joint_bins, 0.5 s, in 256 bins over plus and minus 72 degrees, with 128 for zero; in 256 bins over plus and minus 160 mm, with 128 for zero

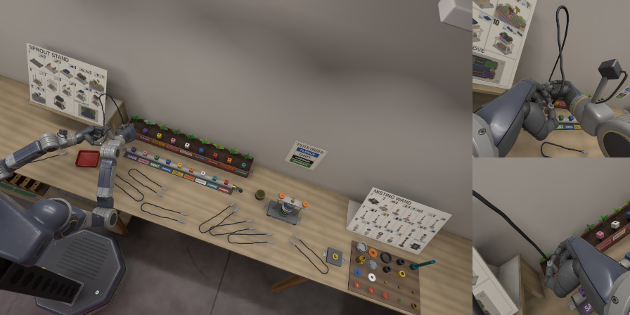R joints 10 28 -22 93 4 -53 80, 654 -100 223, 56 66 -49, 75 -66 -2, 2, tips 18 34 106, 18 57 108, 7 45 63, -10 43 56, -22 42 51. L joints 25 36 -63 102 23 -44 84, 533 -88 252, 15 -89 -43, -99 -15 -5, 1, tips 17 -34 106, 19 -55 107, 7 -45 63, -10 -43 56, -22 -41 51. Torso joints 567. Base. Camera -73 -760 1471, 53 4 -85, 30 -94 15

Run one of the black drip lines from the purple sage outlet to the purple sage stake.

126 136 134 96 117 159 138 1 128 128 128 128 128 128 128 128 128 128 128 128 128 128 128 93 128 146 85 93 146 157 0 129 128 128 128 128 128 128 128 128 128 128 128 128 128 128 128 128 128 128
